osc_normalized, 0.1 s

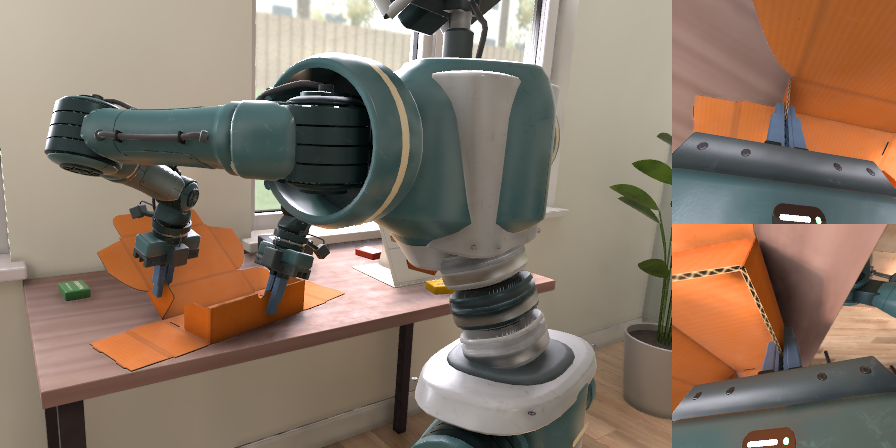R 405 -26 35, 4 34 -94, -100 0 -4, 2. L 566 113 64, 30 1 -95, 0 -100 -1, 2. Base. Camera -316 641 410, 63 -75 -20, -76 -65 4

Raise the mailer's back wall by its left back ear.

[0.000, 0.000, 0.000, 0.000, 0.000, 0.000, 1.00, -0.046, -0.001, -0.006, -0.002, -0.121, 0.000, 0.95, 0.000, 0.000, 0.000]
